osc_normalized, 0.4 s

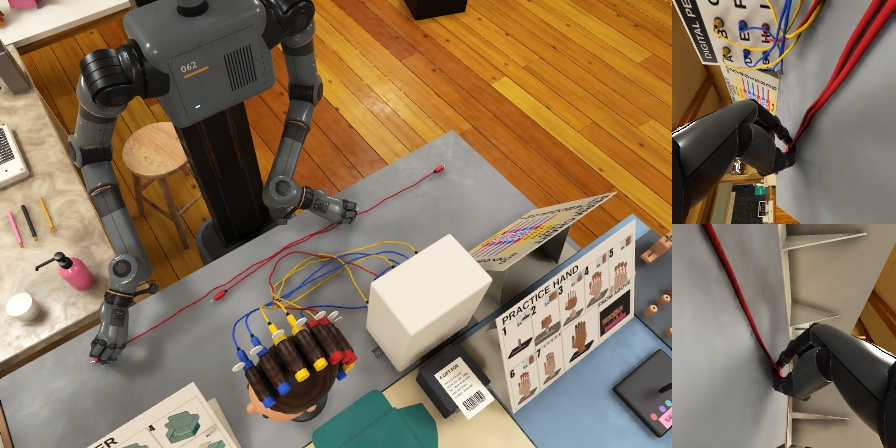R 390 -553 17, 0 -76 -65, 96 -17 20, 3, tips 17 32 123, 25 59 125, 6 44 75, -13 41 67. L 386 184 17, -5 76 -65, -95 -24 -21, 2, tips 17 -33 124, 25 -59 125, 6 -44 75, -13 -40 67. Camera 1031 -274 1196, -45 29 -84, 56 83 -1

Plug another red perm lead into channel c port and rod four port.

[0.011, 0.059, 0.191, -0.009, 0.011, 0.078, 1.00, 0.012, 0.070, -0.023, -0.002, -0.066, -0.028, 0.000, 0.000, -0.019, 0.001, 0.000, -0.019, 0.001, -0.015, 0.120, -0.001, 0.000, -0.064, 1.00, 0.015, -0.136, -0.055, -0.014, 0.128, -0.067, 0.000, 0.001, -0.015, 0.000, 0.000, -0.019]
